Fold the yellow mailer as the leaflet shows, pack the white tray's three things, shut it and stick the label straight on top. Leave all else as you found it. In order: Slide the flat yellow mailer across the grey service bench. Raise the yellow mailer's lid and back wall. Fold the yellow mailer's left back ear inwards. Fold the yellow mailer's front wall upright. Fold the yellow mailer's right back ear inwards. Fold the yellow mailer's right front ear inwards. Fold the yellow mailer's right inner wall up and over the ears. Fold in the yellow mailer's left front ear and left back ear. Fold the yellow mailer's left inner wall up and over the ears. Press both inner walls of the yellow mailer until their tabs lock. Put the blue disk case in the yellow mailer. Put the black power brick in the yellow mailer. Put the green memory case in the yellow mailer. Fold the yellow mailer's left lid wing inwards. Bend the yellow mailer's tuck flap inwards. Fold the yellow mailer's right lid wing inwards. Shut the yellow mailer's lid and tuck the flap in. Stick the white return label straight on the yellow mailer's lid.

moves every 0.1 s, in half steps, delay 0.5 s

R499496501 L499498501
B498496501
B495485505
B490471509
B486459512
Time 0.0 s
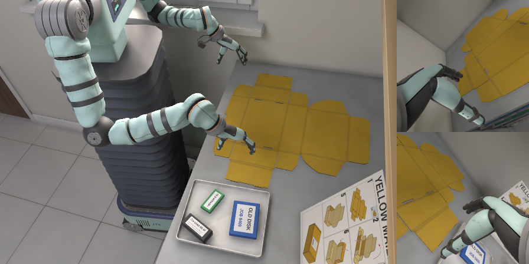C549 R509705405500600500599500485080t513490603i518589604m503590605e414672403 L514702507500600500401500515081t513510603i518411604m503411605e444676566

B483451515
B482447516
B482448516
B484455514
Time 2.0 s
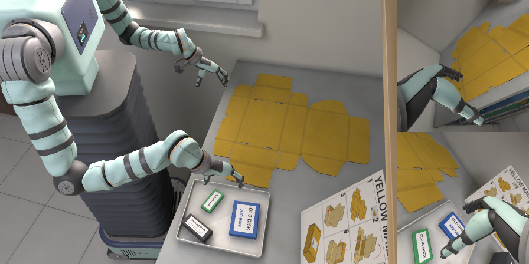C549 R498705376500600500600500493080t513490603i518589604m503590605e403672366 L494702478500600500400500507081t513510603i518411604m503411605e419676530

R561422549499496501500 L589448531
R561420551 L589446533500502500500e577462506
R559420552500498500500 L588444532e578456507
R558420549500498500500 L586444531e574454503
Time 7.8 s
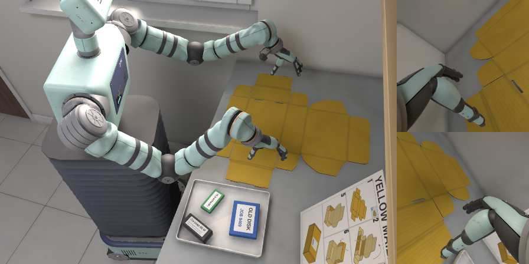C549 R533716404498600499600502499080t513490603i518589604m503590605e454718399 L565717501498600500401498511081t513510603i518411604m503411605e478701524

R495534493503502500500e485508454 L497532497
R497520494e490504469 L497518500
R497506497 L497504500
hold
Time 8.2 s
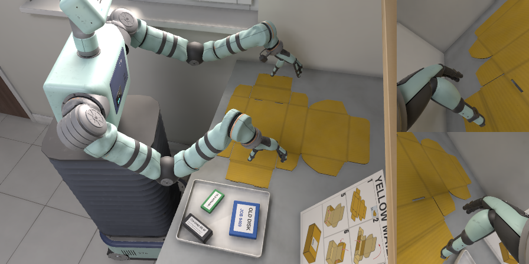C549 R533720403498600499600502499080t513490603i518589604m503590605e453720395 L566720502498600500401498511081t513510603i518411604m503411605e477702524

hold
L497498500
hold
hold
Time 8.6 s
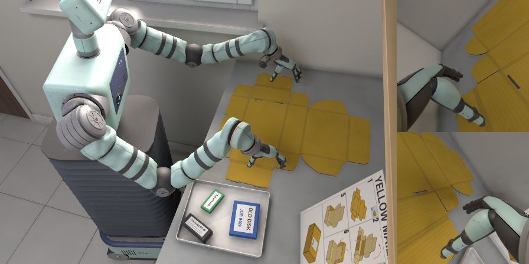C549 R533725402498600500600502498080t513490603i518589604m503590605e450721389 L566725501498600500401498511081t513510603i518411604m503411605e476703524

L496496499
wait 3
R500516500e496500480 L497514500
R500534500e490502461 L497532500
R499540499e488502457 L499540499
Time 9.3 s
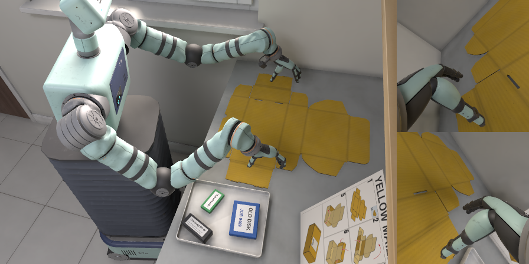C549 R533725402498600500600502498080t513490603i518589604m503590605e450721389 L565725501498600500401498511081t513510603i518411604m503411605e476703524

R497538497e489502471 L497538500
R499526499 L497526500
R497514500 L499514501
R497508500 L499508501
R497506500 L497506500
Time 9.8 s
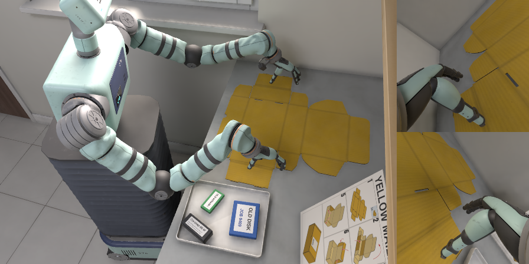C549 R533730402498600500600502498080t513490603i518589604m503590605e448721383 L565730501498600500401498511081t513510603i518411604m503411605e475705524

R499506499
R500506500
L500504500
Rm500499501
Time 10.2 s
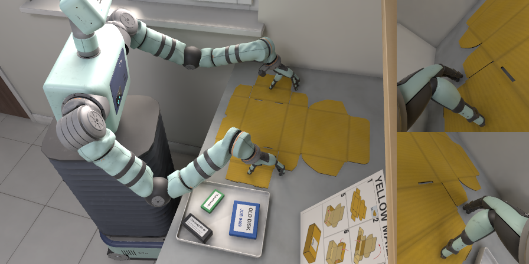C549 R533736402498600500600502498080t513490603i518589604m503590605e447722381 L566735501498600500401498511081t513510603i518411604m503411605e474706525

R496504502 L494504500
R478502509 L479502502m500501501
R457500517m501498501 L459498506
R437500521500502503500m501495501e463520493 L442498509m500505501
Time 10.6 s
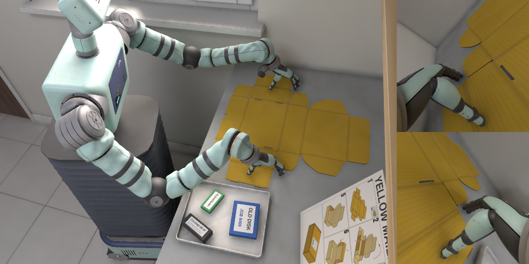C549 R533736402499600500600501498080t513489603i518589604m503590605e446722381 L565736501499600500401499511081t513510603i518411604m503410605e474706525

R424500523m501494501e457520488 L433498514500498500500m500505501
R420500521500502503500t501500500e450522500 L430500514
R423500519500504503500m501495501e449524510 L433500514500498503500m500503501
R424500520e455518496 L433500514m500503501
R424502520500502503500t501500500m500496501e454514493 L433500514500498503500
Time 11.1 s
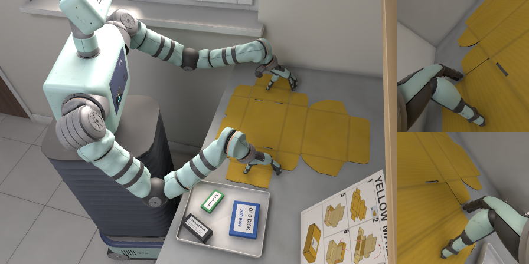C549 R527736405499600500600501498080t512490603i518589604m503593605e441726381 L560736502499600500401499511081t513510603i518410604m503408605e468712527

R424502520500504503500e449516505 L433500514t501500500
R424502520e448516512 L433500514500498503500
R431502518500502503500e455512505 L440500512
R443502515500502503500t501500500i500499500e467506494 L451500509500498503500m500504500
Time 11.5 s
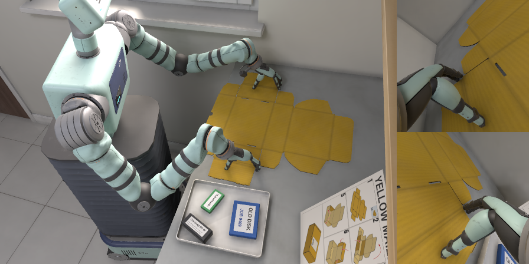C549 R511736409499600500600501495080t512490603i518590604m504590605e430730381 L545736505499600500400499509081t512511603i518410604m503410605e457720531

R465502508i500498501e484502494 L472500507
L490500502
L497500500
hold
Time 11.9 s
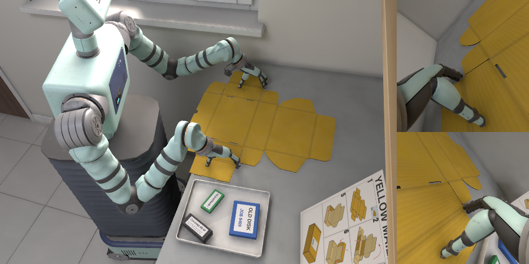C549 R495736414499600500600501493080t513489603i518590604m504590605e419733381 L531736508499600500400499508081t513511603i518410604m503410606e446726533

R497498500 L497498500
R499488499 L500486500m500502501
R503474497m500497501e519498509 L501472499
R503464497t499500500i501500500m500502500e531494502 L503464497m500499500
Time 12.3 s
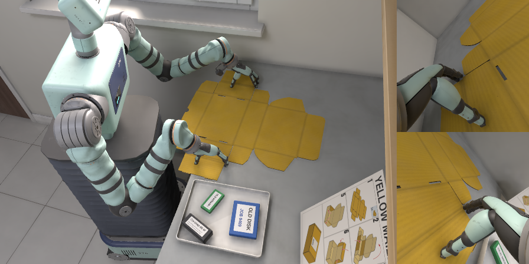C549 R489736415499600500600501493080t513489603i518589604m504590605e417733380 L527736509499600500400499507081t513511603i518411604m503411605e444727533

R501464499i500501499m500503499e531492499 L503464497m500498500
R501478499m500503499e518496501 L501476499
Re507498501
Ri500501500 Lt499500500
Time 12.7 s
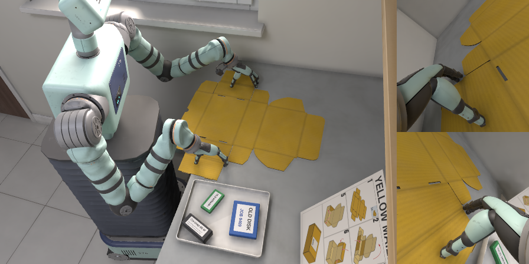C549 R489734415498600500600502493080t514489603i518588605m504586606e419733382 L527734510498600500400498507081t513511603i518411604m503413606e445727533

L497498500
hold
hold
B499500500
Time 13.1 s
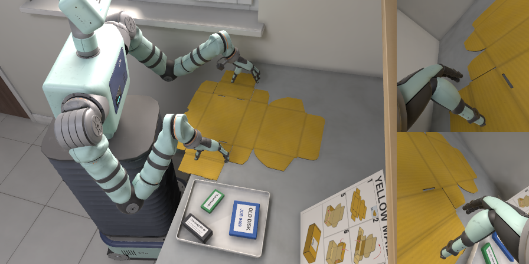C549 R490729415498600500600502493080t513489603i518589604m504589605e423732382 L528728509498600500400498508081t513511603i518411604m503411606e448725531

B491501499
B477503499
B463504498
B456505497
B458505497
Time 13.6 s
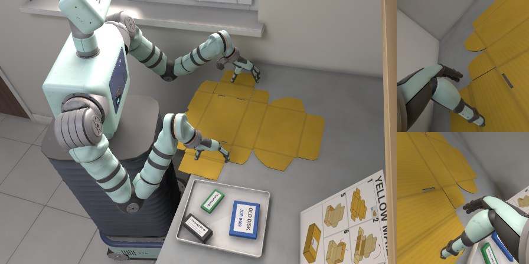C549 R490729415498600500600502493080t513489603i518589604m504589605e423732382 L527729509498600500400498507081t513511603i518411604m503411606e448725531

R500498500 B469503498
B485501499
hold
hold
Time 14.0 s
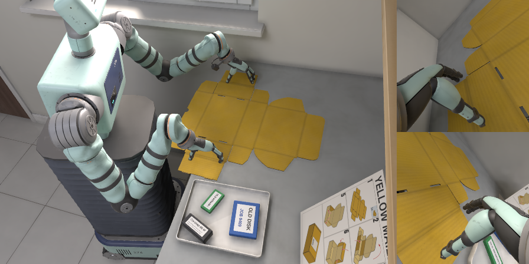C549 R479729416498600500600502492080t513489603i518589604m504589605e408733385 L517729511498600500400498508081t513511603i518411604m503411606e434726534

hold
hold
hold
hold
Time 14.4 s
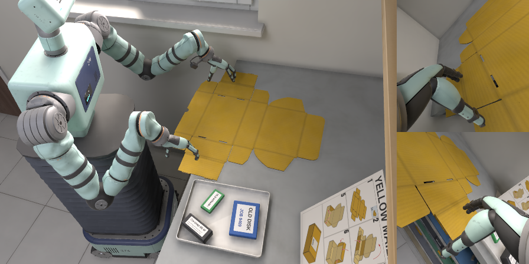C549 R465728418499600500600501492080t513489603i518589604m504589605e400732386 L504728512499600500400499508081t513511603i518411604m503411606e427725535

hold
hold
hold
hold
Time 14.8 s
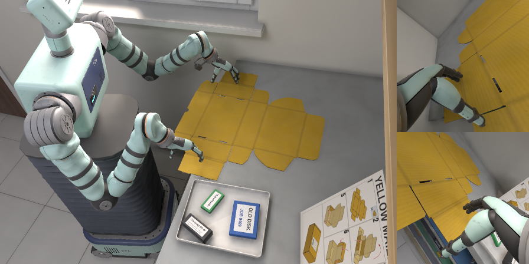C549 R467729418498600500600502492080t513489603i518589604m504589605e400732386 L506729512498600500400498508081t513511603i518411604m503411606e426725535

R499472499501500499500e520496505 L494476500t500496501i500504501m500503499
R508452497504502498500e541490505 L494460497497502500500t500491501i500509501m500509499
R543460488515510495500e549480480 L490466485489506498500t500488501i500512501m500511500
R580480479526518489500e544474456 L483480471477510495500t500487500i500512500m500513500
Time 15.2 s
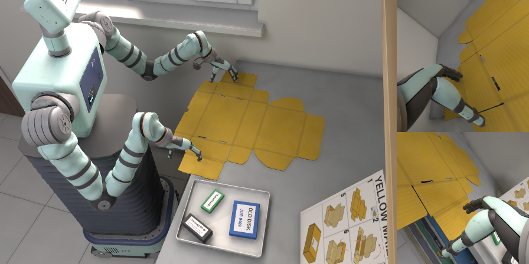C549 R467729418498600500600502492080t513489603i518589604m504589605e400732386 L506729512498600500400498508081t513511603i518411604m503411606e427725535

R594492472532520486500 L477494465473512497500t500488500i500511500m500512500
R595496471533520485500 L476502467473512497500t500488500i500511500m500512500
R595496471533520485500 L476506467472512495500t500496500i500501500m500501500
R594500472533520485500 L476506467472512495500t501485498i500508499m500504499
